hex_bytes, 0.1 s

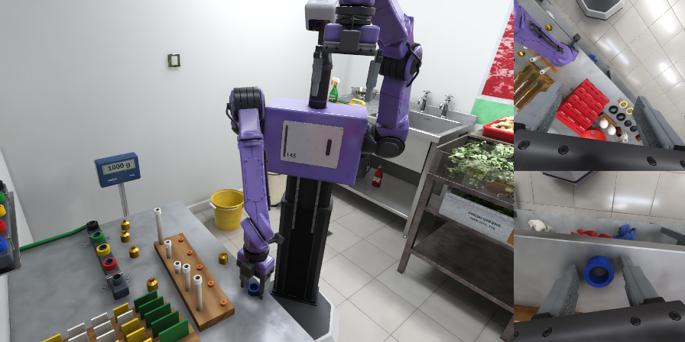R 21 687 632, 0 100 0, 81 0 -59, 56. L 177 123 623, 0 100 0, 96 0 -28, 94. Base. Camera 704, 2 44 90, 100 -4 0

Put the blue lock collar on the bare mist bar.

800800800800800800A7A800800800800800800000800800800
